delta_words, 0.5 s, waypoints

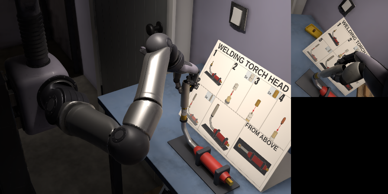R 114 672 981, 3 100 0, 86 -2 50, 18, tips 12 24 104, 20 54 105, 5 55 105, -8 35 48. Base. Camera 894, 0 58 81, 100 1 0

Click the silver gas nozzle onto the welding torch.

R down 4 close 15t501514496i499493498m500492497r500501499 B500500500
